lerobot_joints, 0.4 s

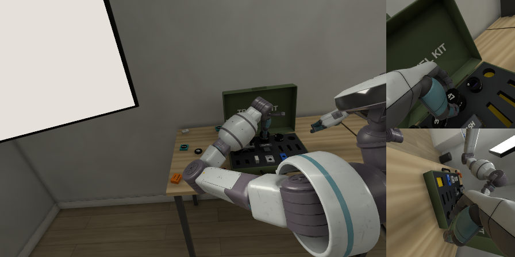R joints 85 74 -52 122 99 -47 -74, 667 -252 923, 61 10 -79, -16 99 0, 23, tips 22 28 153, 23 88 155, 9 54 92. L joints 92 32 -55 110 46 -83 37, 760 5 910, 4 -2 -100, -90 43 -4, 45, tips 21 -22 153, 34 -88 155, 9 -88 154. Torso joints 348. Base. Camera -223 477 1601, 86 -6 -51, -15 -98 -14
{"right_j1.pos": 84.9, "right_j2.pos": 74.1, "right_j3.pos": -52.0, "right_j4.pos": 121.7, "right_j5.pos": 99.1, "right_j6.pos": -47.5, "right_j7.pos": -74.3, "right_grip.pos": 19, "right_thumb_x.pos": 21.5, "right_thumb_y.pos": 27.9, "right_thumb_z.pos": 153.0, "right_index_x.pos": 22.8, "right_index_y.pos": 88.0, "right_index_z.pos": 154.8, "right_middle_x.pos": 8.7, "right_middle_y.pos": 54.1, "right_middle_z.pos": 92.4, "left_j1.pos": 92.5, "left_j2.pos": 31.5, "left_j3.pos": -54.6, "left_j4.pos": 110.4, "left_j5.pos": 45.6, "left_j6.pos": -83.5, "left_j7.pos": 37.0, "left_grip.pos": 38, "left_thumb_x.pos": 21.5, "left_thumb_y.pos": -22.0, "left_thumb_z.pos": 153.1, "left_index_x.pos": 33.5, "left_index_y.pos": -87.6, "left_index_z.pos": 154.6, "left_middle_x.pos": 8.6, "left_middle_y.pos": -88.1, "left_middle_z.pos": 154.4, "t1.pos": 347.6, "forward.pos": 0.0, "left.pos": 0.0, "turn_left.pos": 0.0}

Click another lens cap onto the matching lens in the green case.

{"right_j1.pos": 85.0, "right_j2.pos": 74.1, "right_j3.pos": -51.9, "right_j4.pos": 121.8, "right_j5.pos": 99.2, "right_j6.pos": -47.5, "right_j7.pos": -74.2, "right_grip.pos": 19, "right_thumb_x.pos": 21.4, "right_thumb_y.pos": 27.6, "right_thumb_z.pos": 153.0, "right_index_x.pos": 22.8, "right_index_y.pos": 88.2, "right_index_z.pos": 154.0, "right_middle_x.pos": 8.7, "right_middle_y.pos": 54.2, "right_middle_z.pos": 92.6, "left_j1.pos": 92.6, "left_j2.pos": 31.9, "left_j3.pos": -55.5, "left_j4.pos": 110.4, "left_j5.pos": 45.5, "left_j6.pos": -82.6, "left_j7.pos": 37.4, "left_grip.pos": 40, "left_thumb_x.pos": 21.4, "left_thumb_y.pos": -21.0, "left_thumb_z.pos": 153.1, "left_index_x.pos": 33.6, "left_index_y.pos": -88.7, "left_index_z.pos": 154.6, "left_middle_x.pos": 8.6, "left_middle_y.pos": -89.2, "left_middle_z.pos": 154.4, "t1.pos": 346.5, "forward.pos": 0.1, "left.pos": 0.2, "turn_left.pos": 0.0}
